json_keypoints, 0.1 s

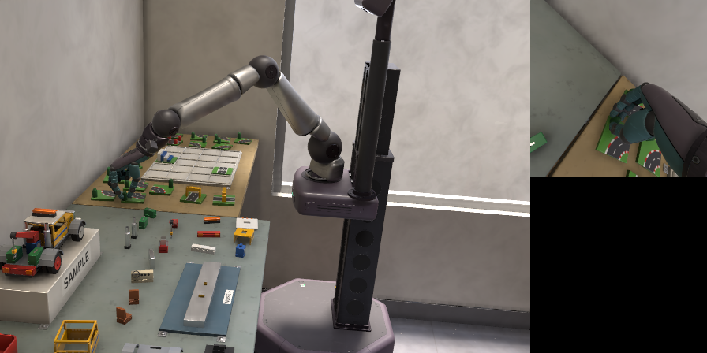R 637 353 28, 0 0 -100, 99 13 0, 7, tips 15 35 124, 24 56 125, 6 58 125, -10 40 62, -21 39 56. Base. Camera 197 1762 623, 3 -94 -34, -100 -6 6
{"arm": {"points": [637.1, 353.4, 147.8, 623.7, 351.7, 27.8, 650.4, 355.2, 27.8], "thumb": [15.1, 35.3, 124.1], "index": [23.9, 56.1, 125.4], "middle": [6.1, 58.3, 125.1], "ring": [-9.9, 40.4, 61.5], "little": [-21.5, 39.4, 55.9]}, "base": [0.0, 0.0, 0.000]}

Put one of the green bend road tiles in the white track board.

{"arm": {"points": [635.7, 351.1, 173.1, 625.7, 349.7, 53.1, 645.5, 352.6, 53.1], "thumb": [15.4, 40.3, 122.5], "index": [23.4, 53.5, 124.9], "middle": [6.0, 55.8, 123.7], "ring": [-10.0, 40.4, 61.3], "little": [-21.2, 40.3, 54.9]}, "base": [0.0, -0.1, 0.000]}
